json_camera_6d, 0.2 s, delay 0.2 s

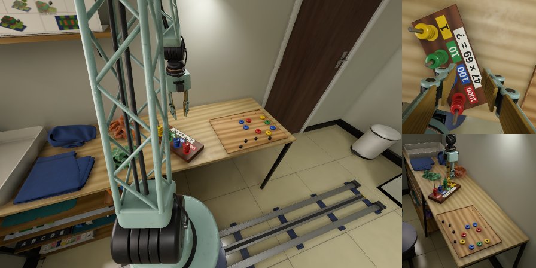R -123 -120 865, -2 72 70, 92 -25 29, 50. Base. Head -108 44. Camera 727, 0 -72 -69
{"arm": {"position": [-0.123, -0.120, 0.865], "rotation": [-0.385, -0.651, 0.655, 0.923, -0.255, 0.289], "gripper": 0.050}, "base": [0.000, 0.000, 0.000], "head": [-1.883, 0.767]}

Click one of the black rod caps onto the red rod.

{"arm": {"position": [-0.010, -0.097, 0.874], "rotation": [-0.385, -0.637, 0.668, 0.923, -0.268, 0.276], "gripper": 0.034}, "base": [0.000, 0.000, 0.000], "head": [-1.882, 0.767]}
